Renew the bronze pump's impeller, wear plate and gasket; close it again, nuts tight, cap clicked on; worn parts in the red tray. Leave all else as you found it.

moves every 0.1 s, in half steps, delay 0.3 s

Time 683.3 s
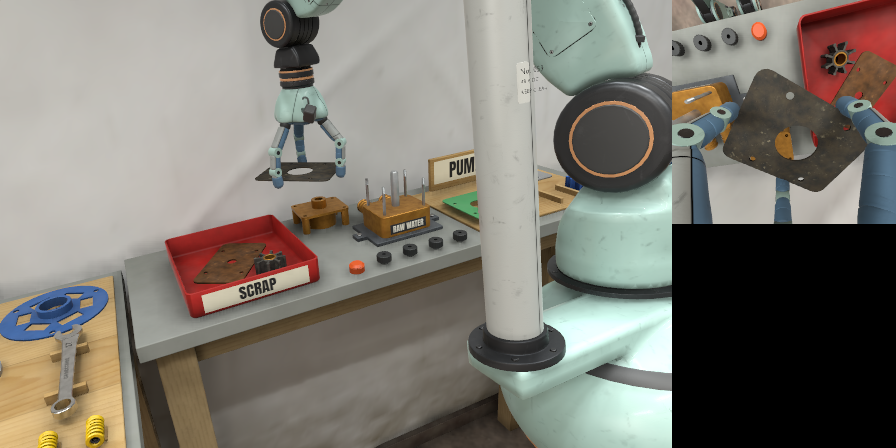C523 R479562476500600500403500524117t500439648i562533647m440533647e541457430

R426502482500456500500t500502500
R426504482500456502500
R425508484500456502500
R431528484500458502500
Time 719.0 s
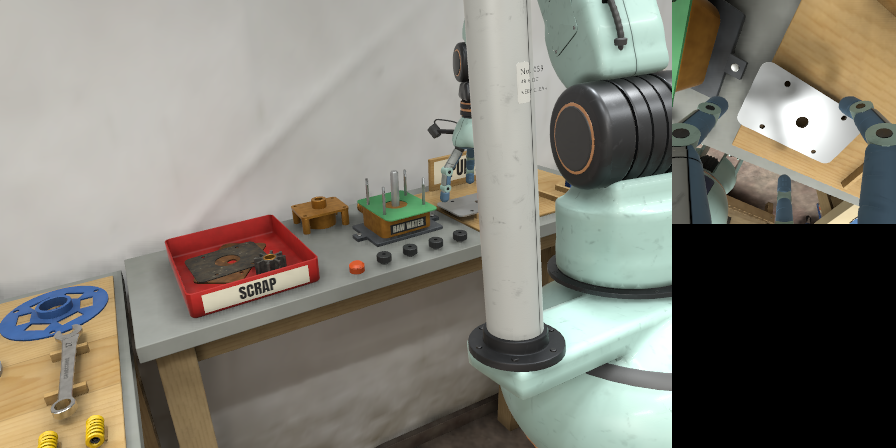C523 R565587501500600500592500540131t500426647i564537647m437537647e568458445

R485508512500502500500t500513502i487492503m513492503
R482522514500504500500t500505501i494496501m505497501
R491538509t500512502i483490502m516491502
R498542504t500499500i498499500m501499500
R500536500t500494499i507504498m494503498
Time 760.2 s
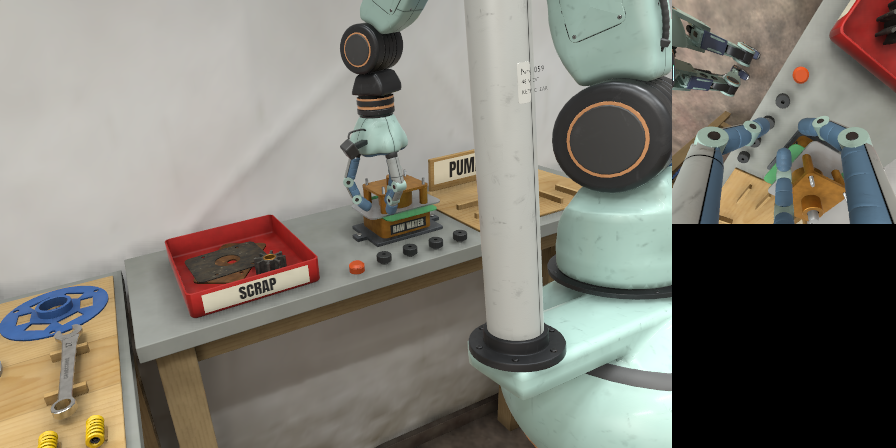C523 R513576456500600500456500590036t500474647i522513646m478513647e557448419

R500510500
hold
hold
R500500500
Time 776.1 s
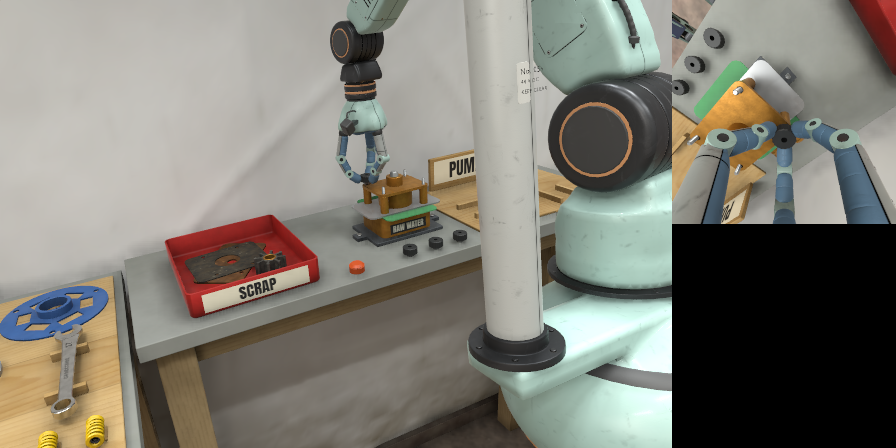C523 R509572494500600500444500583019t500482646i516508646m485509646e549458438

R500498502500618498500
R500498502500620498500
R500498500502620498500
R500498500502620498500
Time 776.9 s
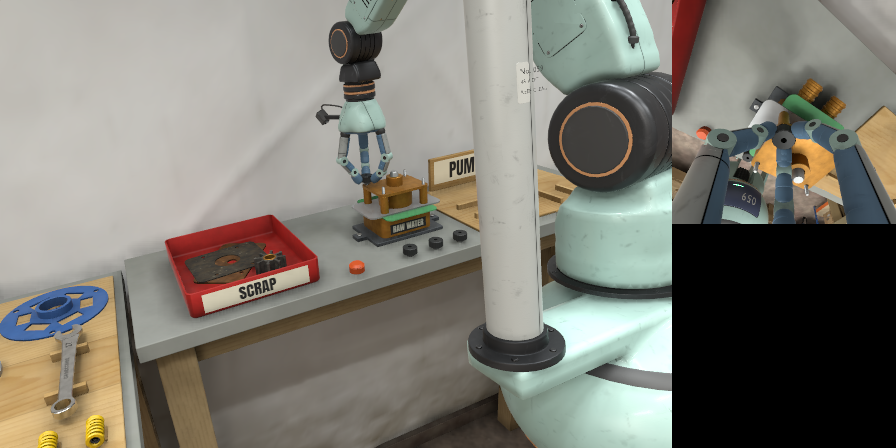C523 R509573494501600500593500537019t500482646i515509646m485509646e549458438

R500498500502602498500
R500498500502580498500
R500498500500544500500
Rt500516492i482488489m521488488
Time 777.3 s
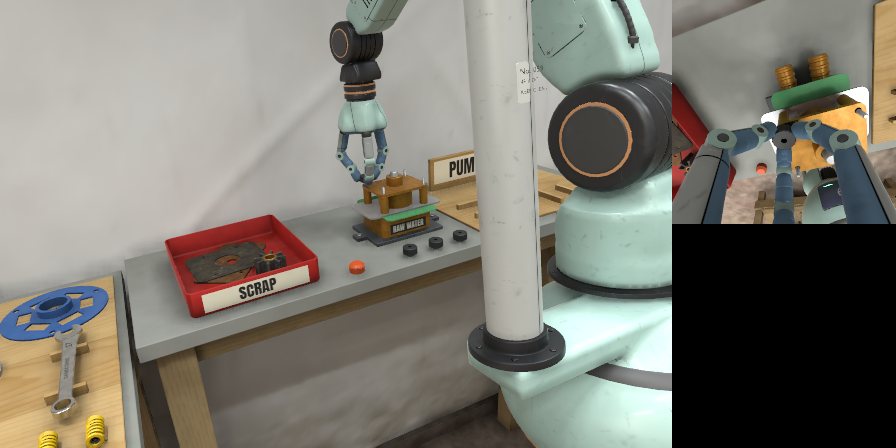C523 R509573494500600499588500452019t500483646i515509646m484509646e549458438

R500498500500502500500t500513494i485491492m517491491
hold
hold
R500498500500496500500t500510496i488493494m513493494
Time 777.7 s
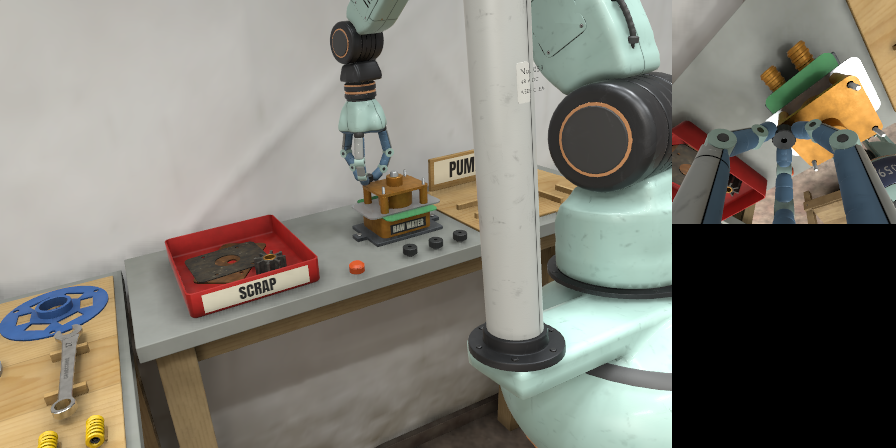C523 R509573494500600500571500430020t500482646i515509646m484509647e549458438

R500498500500488500500t500503499i496497498m505497498
R500500500500466500500t500499500i501500500m499500500
R500500500500442500500t500497500i503501500m498502500
R500500500500414500500t500495500i504502500m497503500
R500500500500392502500
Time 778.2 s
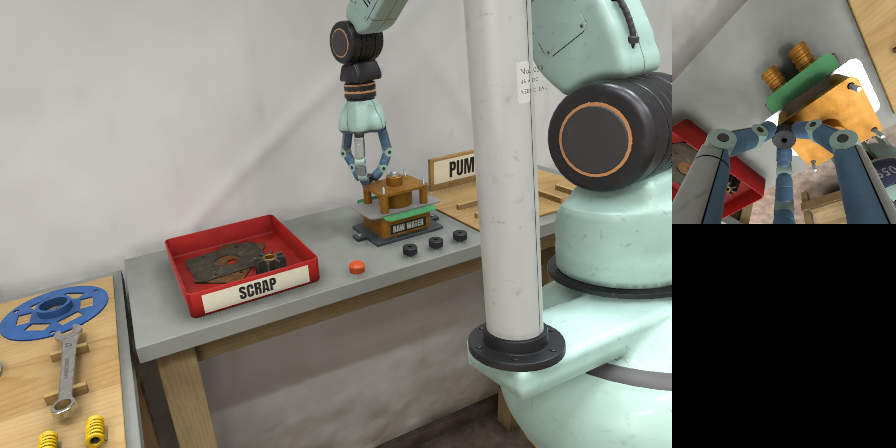C523 R509572494500600500574500433021t500482646i516509646m484509647e549458438

R500500500500384502500t500498500
R500500500500382500500t500499500m498501500
R500500500500380500500i501500500
R500500500498380502500t500499500
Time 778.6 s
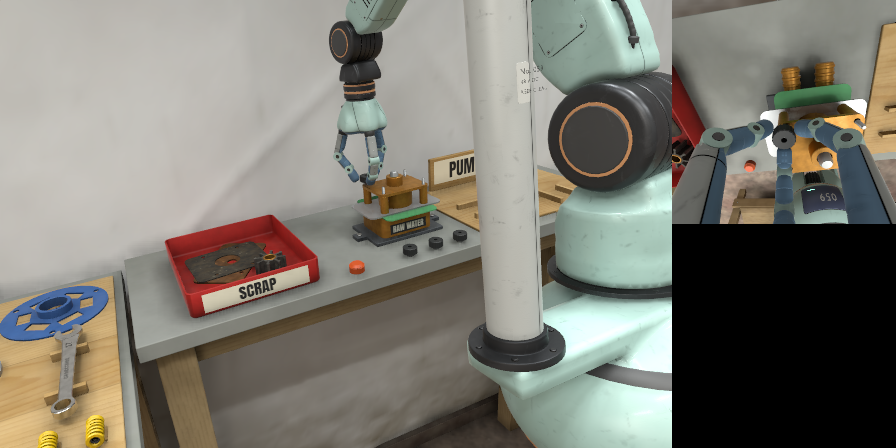C523 R509572494500600500599500488029t500477647i519511646m481512647e549458438

R502500500498382502500i501501500
R500500500500380500500
R500500500500380500500
R500500500500380502500
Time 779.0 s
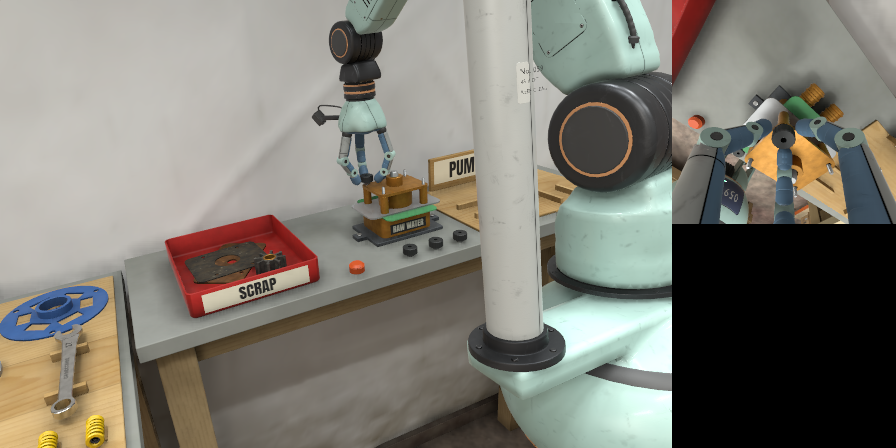C523 R509572494500600500573500569032t500476647i520512646m479513647e549458438

R500500500500382502500
R500500500500382500500
R500500500500382500500
R500500500498380502500
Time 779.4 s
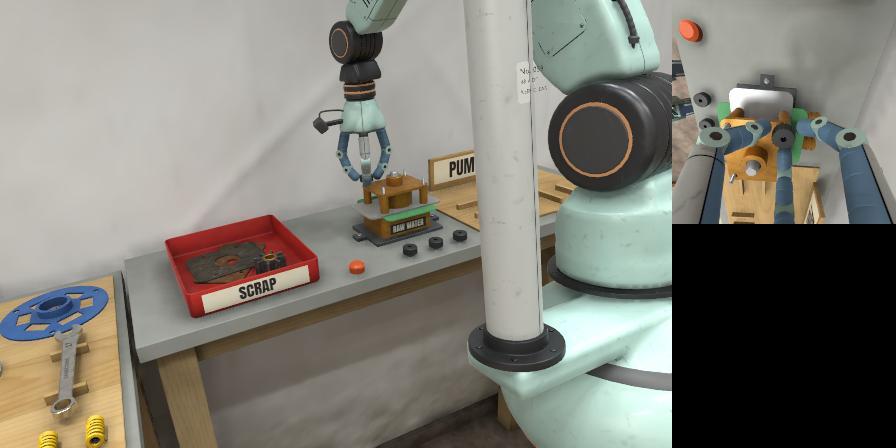C523 R509572494500600500491500600033t500476647i521512646m479513647e549458437

R500500500498380502500
R500500500500382500500
R500500500500382500500
R500500500500382502500
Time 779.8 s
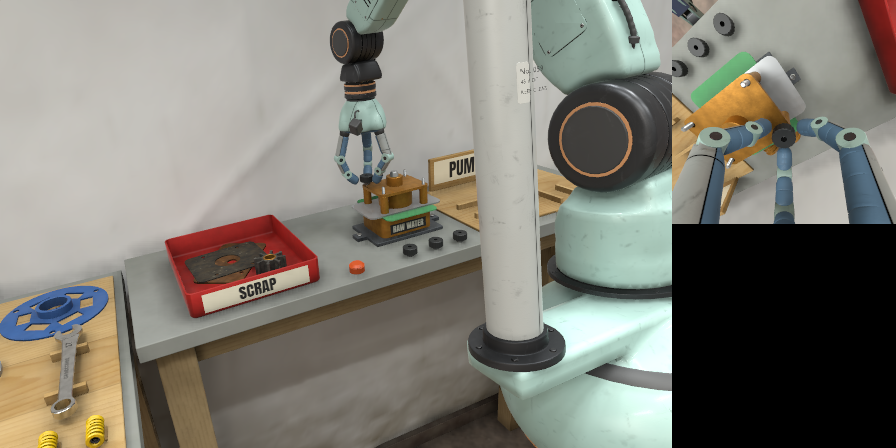C523 R509572494500600500417500555033t500476647i521513646m479513647e549458438

R500500500500380502500
R500500500500380500500
R500500500500378500500
R500500500500380502500
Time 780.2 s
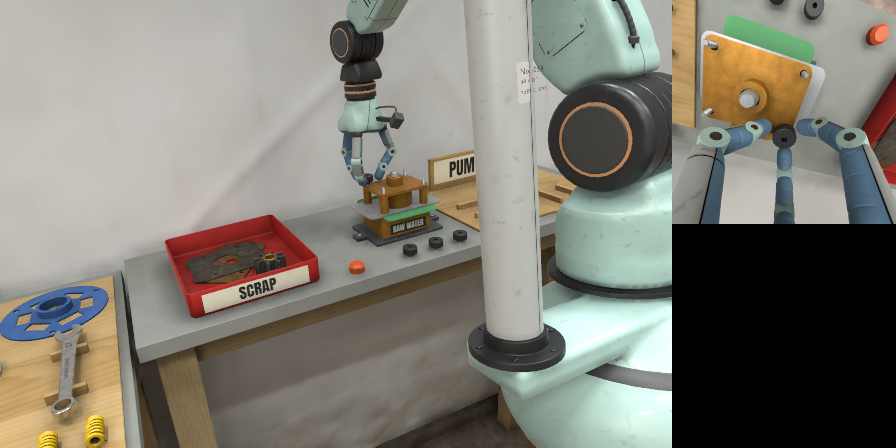C523 R509572494500600500405500470033t500476647i521513646m479513647e549458438

R500500500500380502500
R500500500500386502500
R500500500500410500500
R500500500500442500500
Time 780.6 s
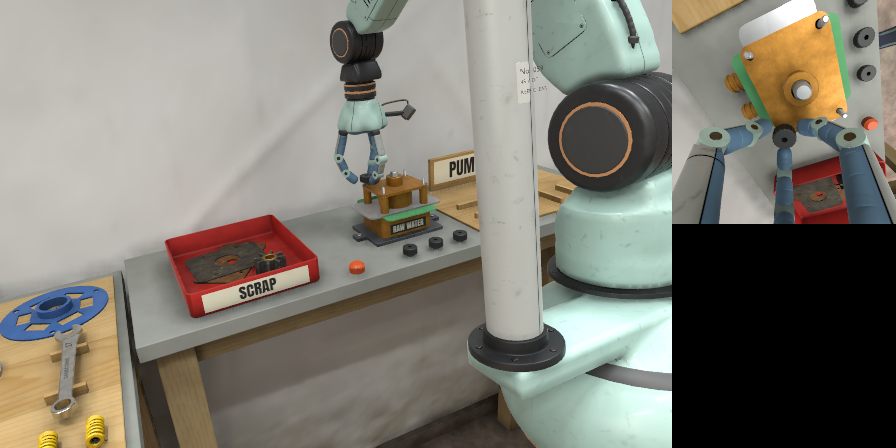C523 R509572494500600500464500407033t500476647i521513646m479513647e549458438

R500500500500470500500
hold
hold
R500500500500504500500t500505500i496497500m505496499
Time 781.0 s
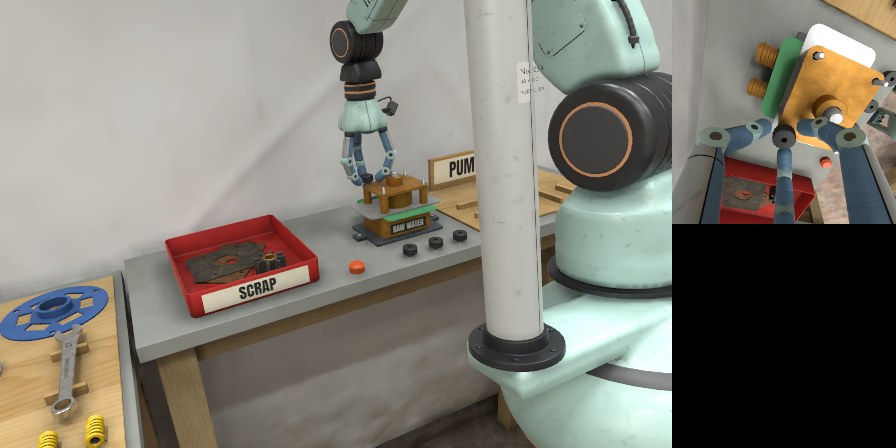C523 R509572494500600500530500405033t500476647i521513646m479513647e549458438

R500500500500508500500
R500500500500522500500t500505500
R500500500500542500500t500505500i496498500m501500500
R500500500500576500500t500501500i496498500
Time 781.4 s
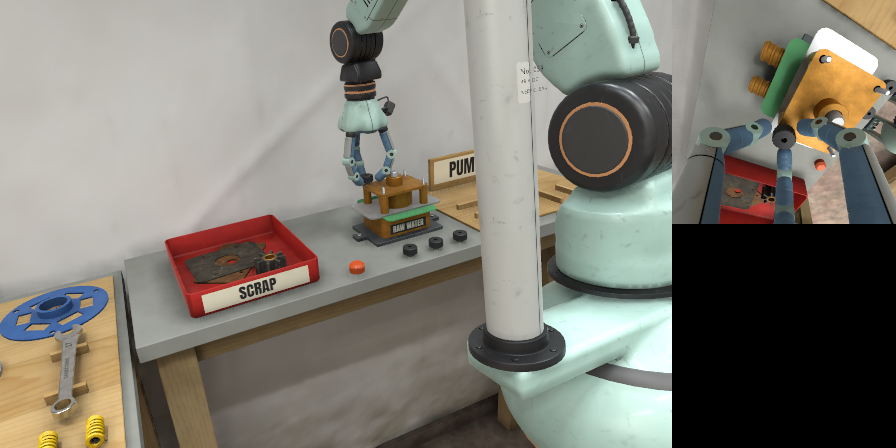C523 R509572494500600500533500406031t500477647i520512646m480512647e549458438

R500500500500604500500t500504498i495498498m505497498
R500500500500618498500t500510495i486493493m514491493
R500500500500620498500t500517491i478489486m522486486
R498500500500620498500t500518490i476488485m523485485
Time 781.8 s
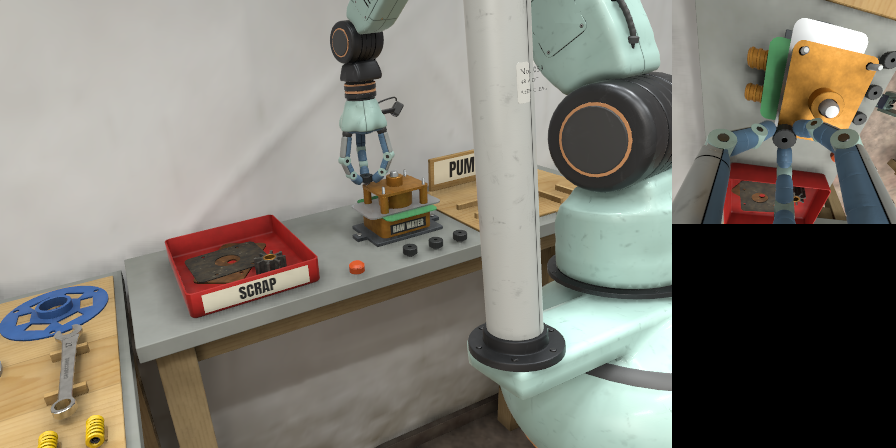C523 R509572494500600500501500400023t500481647i517509647m483511647e549458438

R500498500500620498500
R500498500500618498500
R498498500502618500500t500517491i477489485
R500498500502618500500m521486486
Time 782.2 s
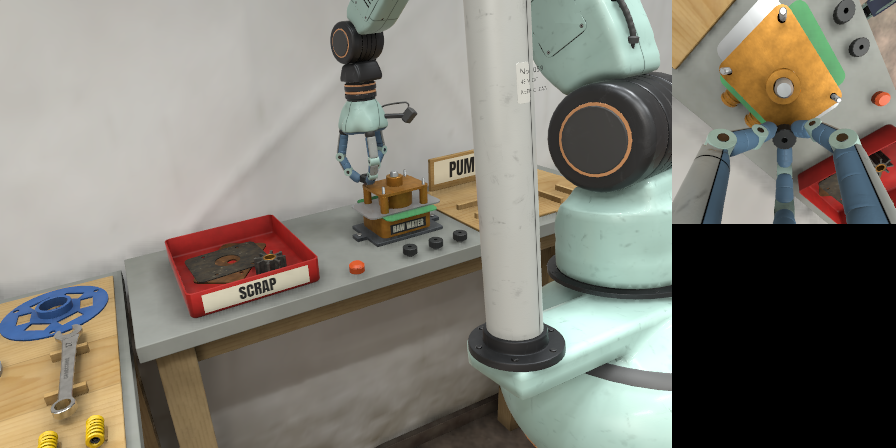C523 R509573494500600500423500437019t500483646i516508646m485509646e549458438

R500498500500622498500
R498498502498622498500
R500498502500620500500
R500498502502620500500i477491486
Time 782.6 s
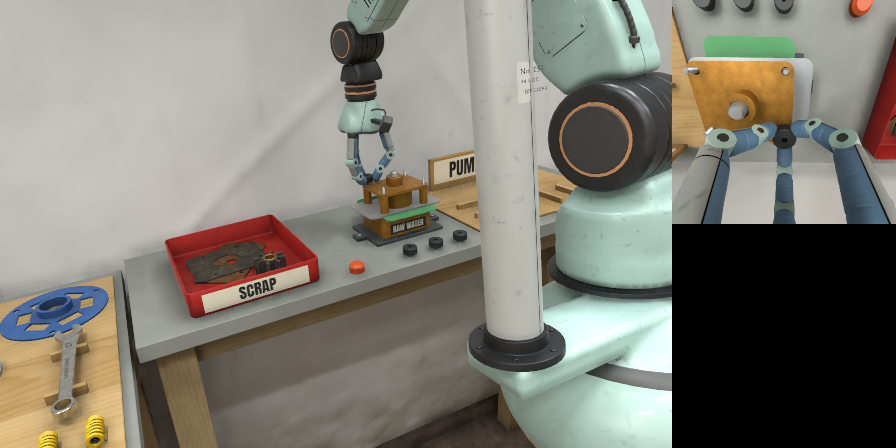C523 R509573494500600501402499520019t500483646i516508646m485509646e549458437

R500498502500622498500
R500498502500620500500
R500498502502620500500
R500498502500618498500
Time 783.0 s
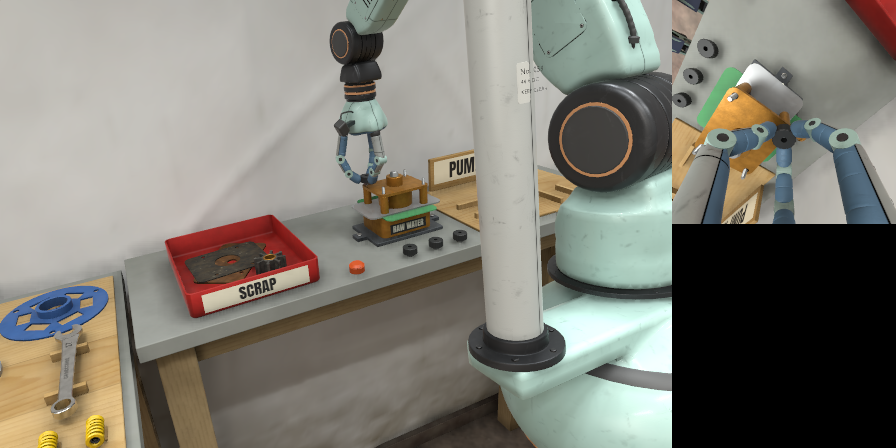C523 R509573494500600500455500589019t500482646i516508646m485509646e549458438

R500498502500618498500
R500498502502618500500
R500498500502620500500
R500498500500620500500
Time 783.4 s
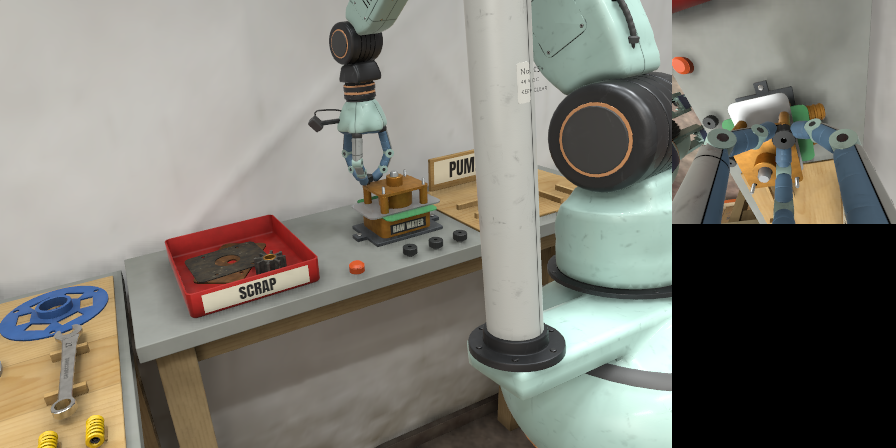C523 R509573494501600500542500591019t500483646i515508645m484509646e549458438

R500498500500620498500
R500498500500618498500
R500498500500614498500
R500498500500598500500
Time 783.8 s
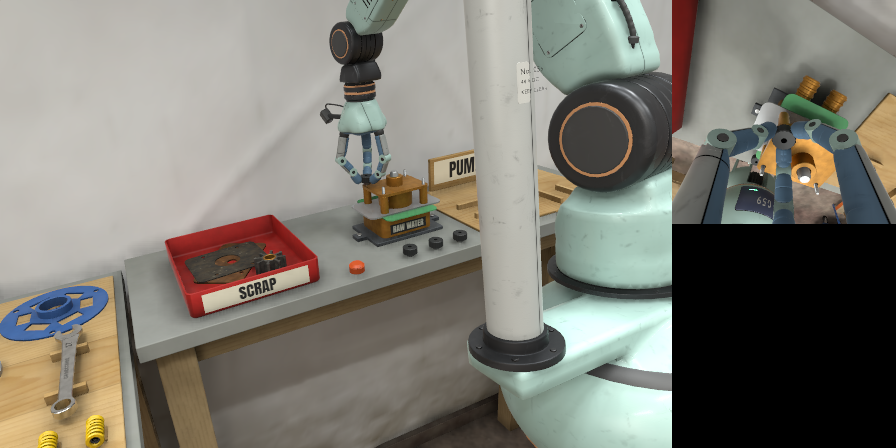C523 R509573494500600500597500524019t500483646i515509645m484509646e549458438

R500498500502574500500
R500498500502540498500
R500498500500514498500
hold
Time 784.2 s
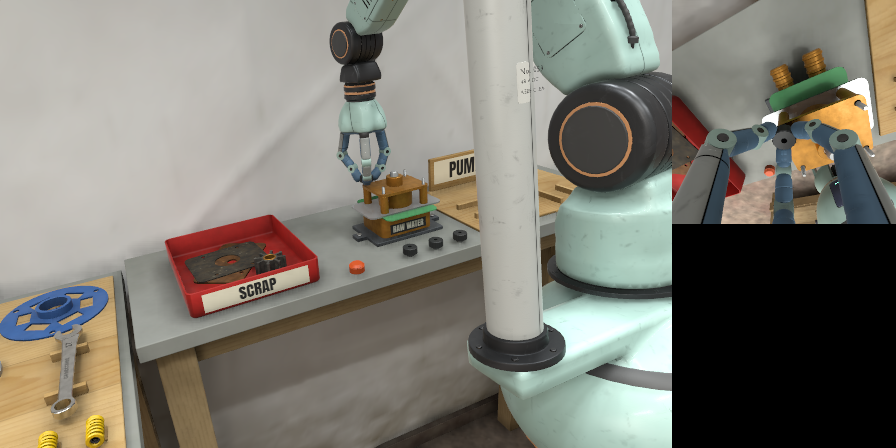C523 R509573494500600499583500444019t500483646i515509645m484509646e549458438

hold
hold
hold
R500496500
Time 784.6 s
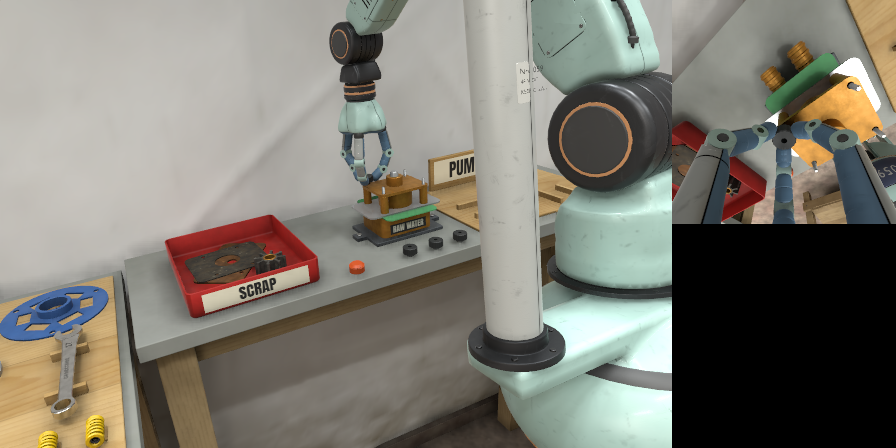C523 R509573494500600500572500431019t500483646i515509645m484509646e549458438

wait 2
R500496500500496500500t500513494i483491491m518490490
R500496500500488500500t500505498i494497497m506496497
R500496500500468502500t500499500i501500500m499501500
R500498500500444502500t500497500i503501500m498502500
R500498500500414500500t500496500i503501500m497502500
R500498500500392500500
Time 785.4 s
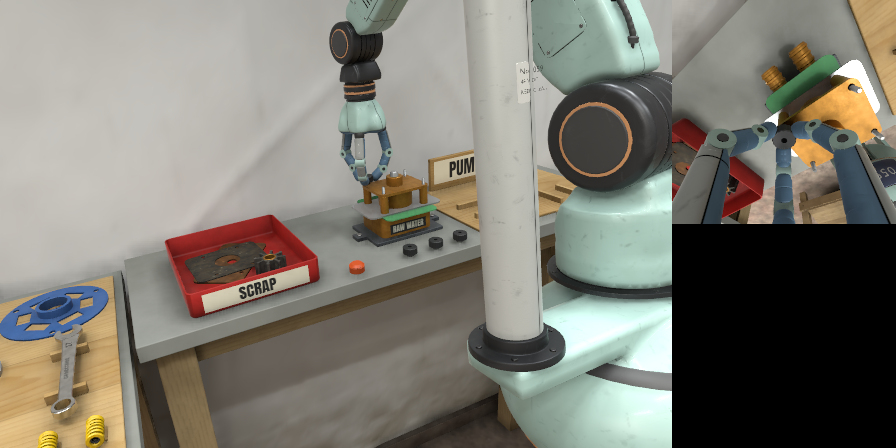C523 R509573494500600500575500434020t500483646i515509646m484509646e549458438

R500500500500382500500
R500500500500382502500t500498500i501501500m499501500
R500500500498382502500i502501500
R500500500500380500500t500498500m499501500
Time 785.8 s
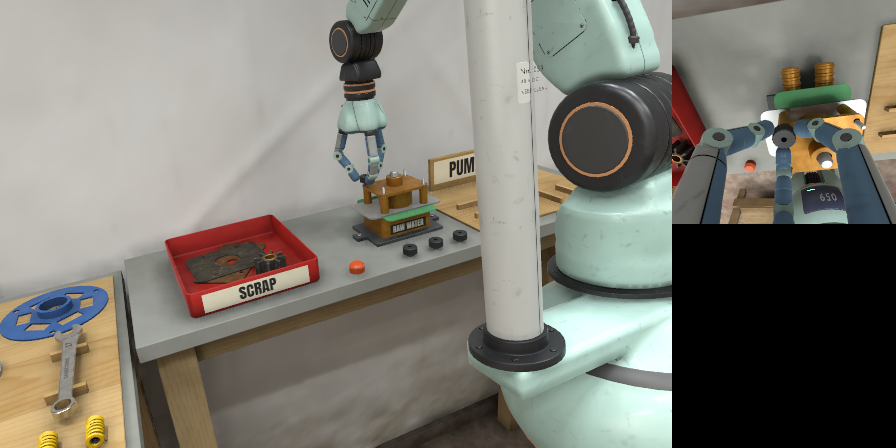C523 R509572494500600500599500488027t500479646i518510646m480511646e549458438

R500502500500382500500
R500500498500382502500
R500500500498380502500i501501500
R500500500500382500500
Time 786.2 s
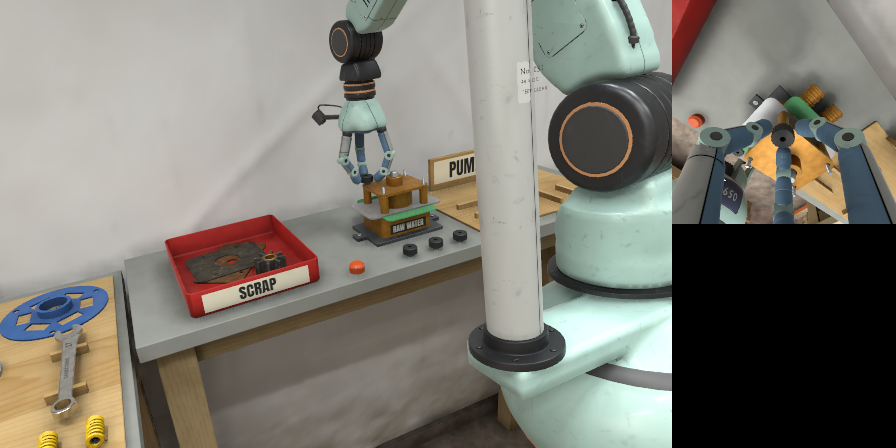C523 R509572494500600500572500570031t500477646i520511646m479511646e549458438

R500500500500380500500
R500500500500382502500
R500500500498382502500
R500500500500382500500
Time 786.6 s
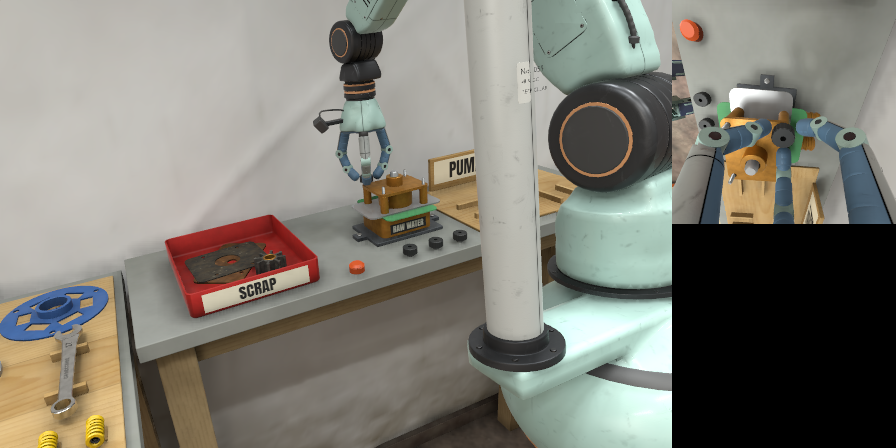C523 R509572494500600500490500599032t500476646i521512646m479512647e549458438

R500500500500380500500
R500500500500380500500
R500500500500382502500
R500500500500382502500
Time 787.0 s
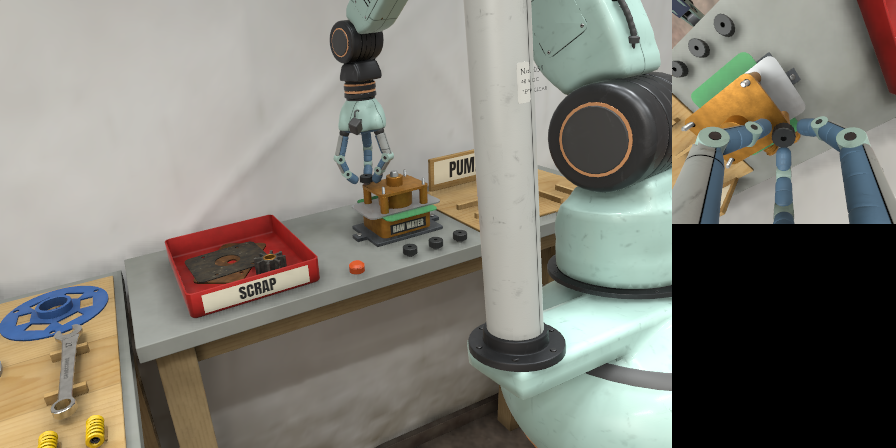C523 R509572494500600500417500555033t500476646i521512646m479512647e549458437

R500500500500382500500
R500500500500380500500
R500500500500380500500
R500500500500382500500
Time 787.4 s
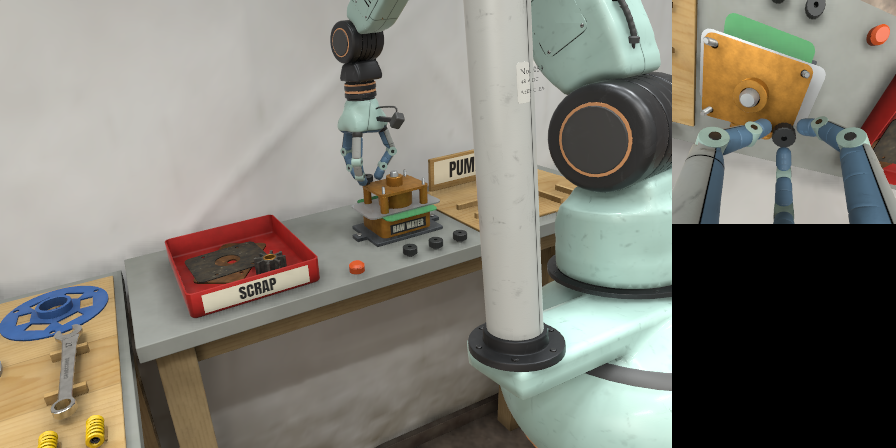C523 R509572494499600500405499469033t500476646i521512646m479512647e549458437

R500500500500382502500
R500500500500386502500
R500500500500410500500
R500500500500440500500
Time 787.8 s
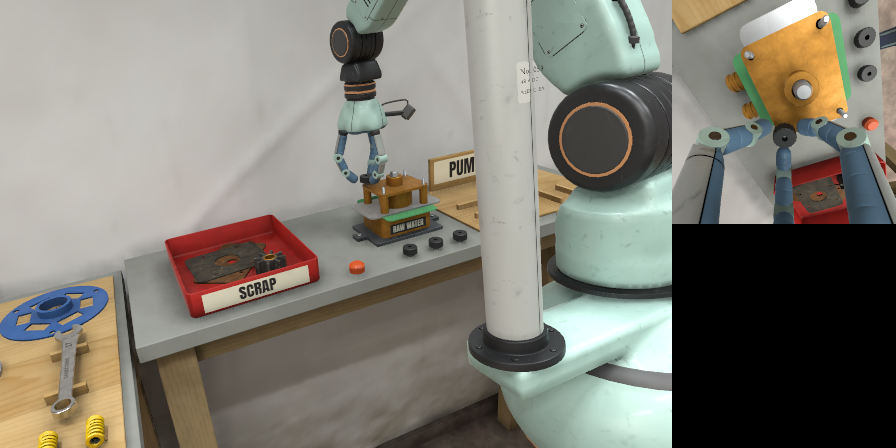C523 R509572494500600500465500406033t500476646i521512646m479512647e549458438

R500500500500470500500
hold
hold
hold
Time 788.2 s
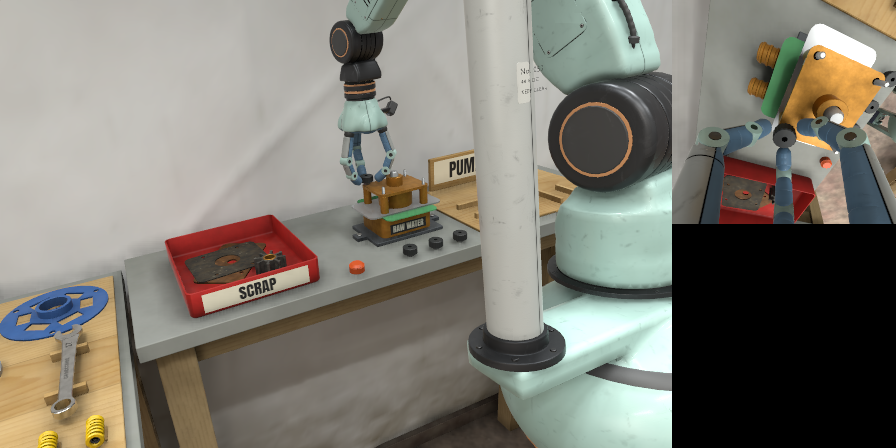C523 R509572494500600500531500405033t500476646i521512646m479512647e549458438

hold
hold
R500502500
hold
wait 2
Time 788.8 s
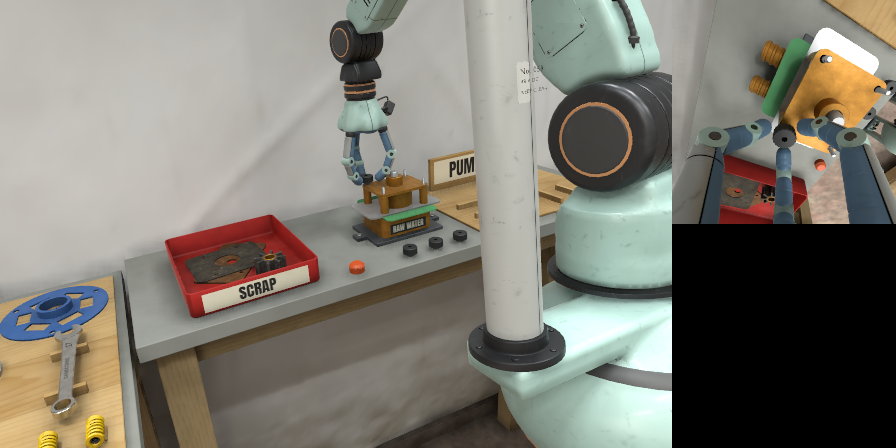C523 R509572494500600500534500406033t500476646i521512646m479512647e549458438

R500500500500502500500t500504500i497498500m504498500
R500500500500506500500
R500500500500522500500i497498500m504498500
R500500500500542500500t500504500i497498500m504498500
R500500500500574500500t500504500i497498500m504498500
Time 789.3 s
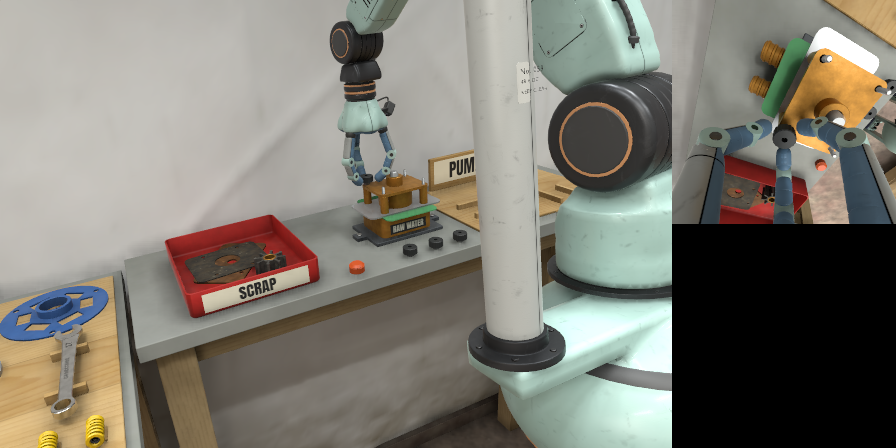C523 R509573494500600500533500406030t500478646i520512646m480511647e549458438

R500500500500604500500i496498501m500499500
R500500500500616498500t500503499i495498498m506496497
R500500500500620498500t500510495i486493492m514491492
R500500500500618500500t500517490i478488485m523486485
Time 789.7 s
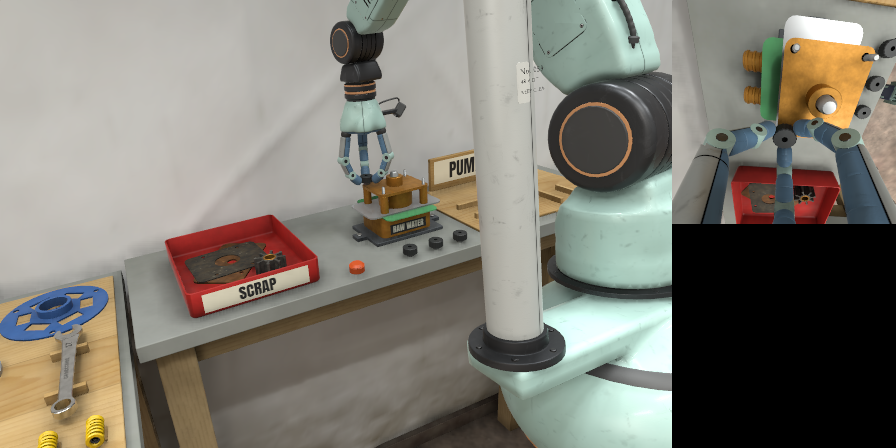C523 R509573494499600500491500400023t500481647i518510647m484510647e549458438

R500500500500618500500t500518490i477488485m523486485
R500498500500620498500t500517491
R500498500500620498500i477489486m521486486
R500498500500620500500
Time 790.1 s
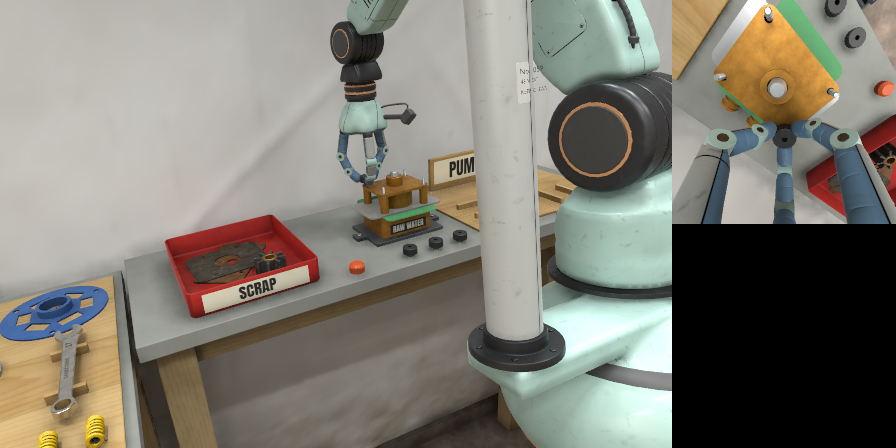C523 R509573494499600500417500444019t500483646i516508646m485509646e549458438

R500498500500620500500i477490486
R498498500500620498500
R498498500500620498500
R498498500500620500500
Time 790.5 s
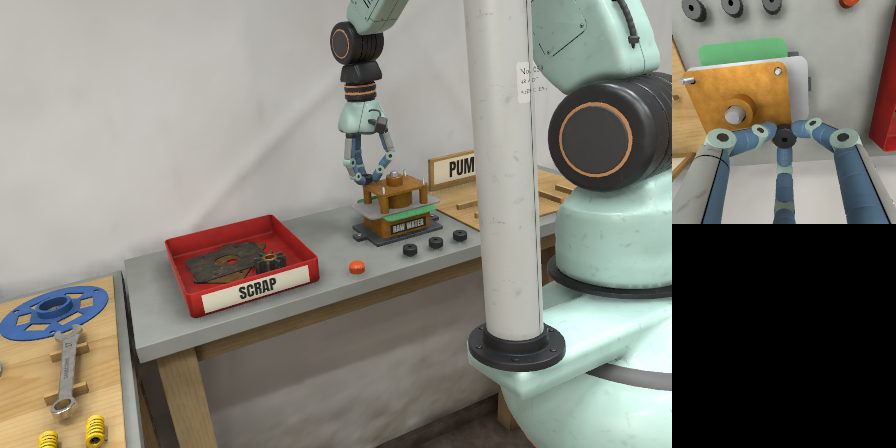C523 R509573494500600500405500531019t500483646i516508646m486509646e549458438

R500498502500620500500
R500498502500620500500
R498498502502622498500
R498498502502622498500
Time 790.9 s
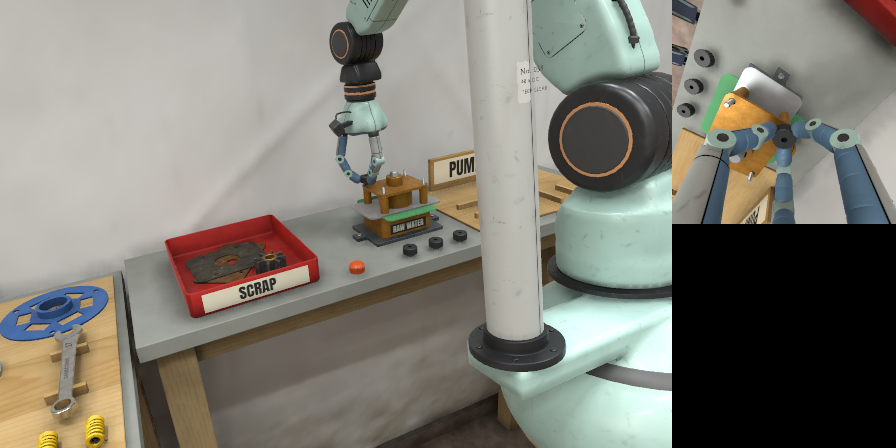C523 R509573494500600500464500593019t500483646i516508645m485509646e549458438

R500498502500620500500
R500498502500618500500
R500498502500618498500
R500498502502620498500
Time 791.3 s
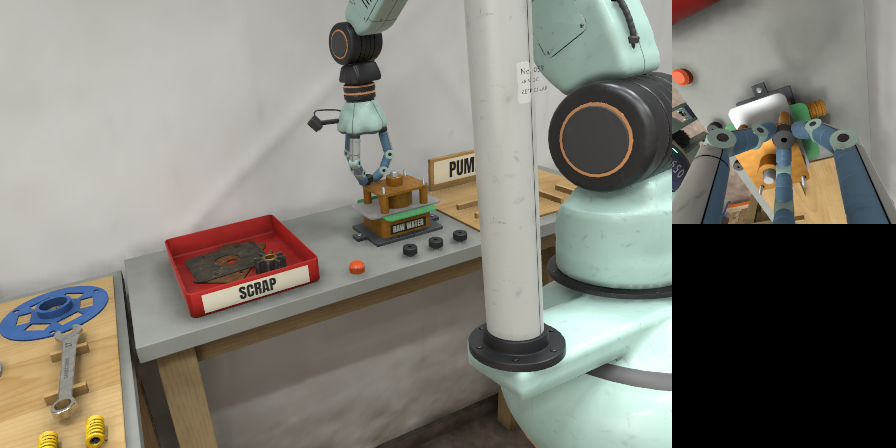C523 R509573494501600500552500586019t500483646i516509645m485509646e549458438

R500498502502622498500
R500498502502618500500
R500498502500616500500
R500498502500598500500
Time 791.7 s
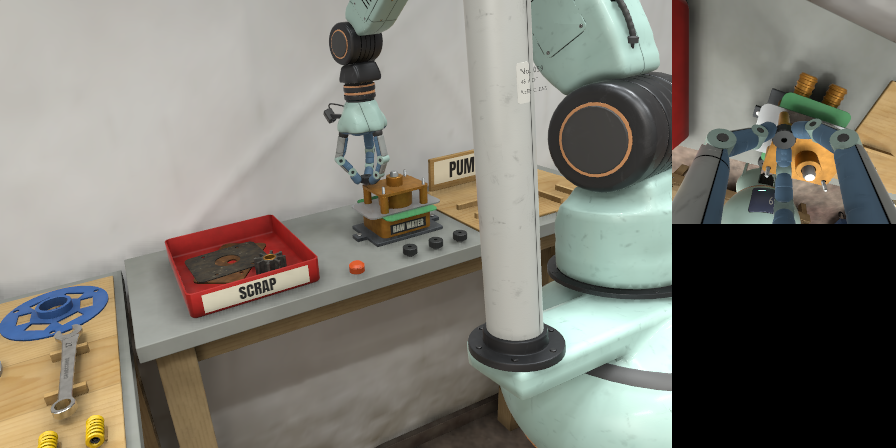C523 R509573494500600500599500513019t500483646i516509645m485509646e549458438

R500498502500572498500
R500498500500540498500
R500498500500514500500
hold
